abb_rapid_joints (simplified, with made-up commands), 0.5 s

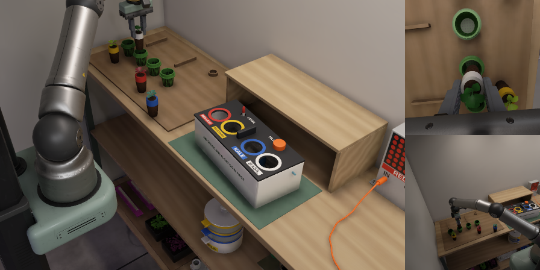R joints -50 54 -15 49 12 79 129, 536 475 136, 0 0 -100, -100 0 0, 32. Torso joints 513. Base. Camera -201 -912 921, 46 62 -63, 80 -59 0
MoveAbsJ [-49.8,54.1,-14.6,48.7,12.0,78.7,128.6], v10, fine, tool0;
g_MoveTo 31.6;
Set_torso [513.5];
Set_base [0.0,0.0,0.0];

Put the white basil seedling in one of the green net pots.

MoveAbsJ [-49.7,54.7,-14.6,49.0,12.1,77.6,128.5], v10, fine, tool0;
g_MoveTo 29.7;
Set_base [0.0,-0.2,0.0];
